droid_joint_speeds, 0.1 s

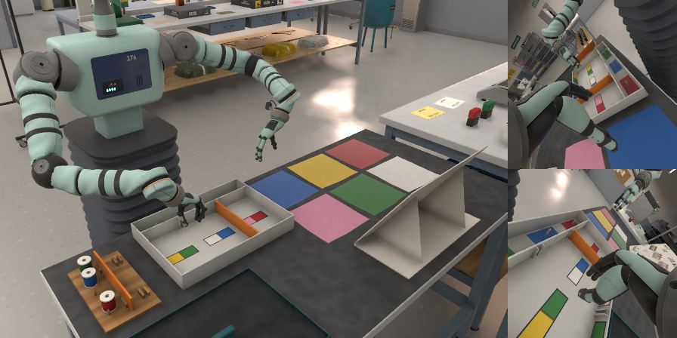R joints 44 24 -45 77 97 -78 -30, 460 -26 108, 1 3 -100, -1 100 3, 26, tips 12 20 104, 17 58 105, 4 59 105. L joints 15 70 -22 101 125 -78 -41, 381 338 175, 0 0 -100, -22 98 0, 81, tips 13 10 103, 18 -89 104, 3 -89 105. Torso joints 364. Base. Camera 1342 -539 856, -66 56 -50, 65 76 0

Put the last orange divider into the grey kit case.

[-0.18, 0.38, 0.14, 0.21, 0.26, -0.12, -0.18, 0.68, 0.000, 0.000, 0.000, 0.000, 0.000, 0.000, 0.000, 0.000, 0.000, 0.00, 0.00, 0.00, 0.00, 0.00, 0.00, 0.00, 0.00, 0.000, 0.000, 0.000, 0.000, 0.000, 0.000, 0.000, 0.000, 0.000, 0.000, 0.000, 0.000, 0.00]
